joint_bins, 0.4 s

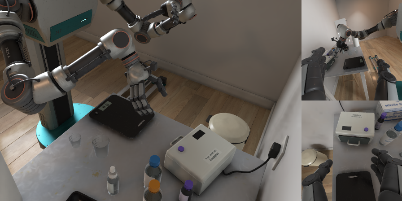R joints 65 34 -49 103 -140 94 -41, 671 -185 911, 64 -3 -76, -4 -100 0, 99, tips 0 -59 145, 23 58 147, 0 58 146, -23 58 147. L joints 28 26 1 106 -69 85 -155, 479 165 1041, 3 -100 -7, -95 -1 -31, 126, tips 0 76 145, 23 -74 147, 0 -74 147, -23 -74 147. Torso joints 573. Camera 985 -806 1495, -36 68 -64, 86 51 6

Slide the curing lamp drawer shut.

done
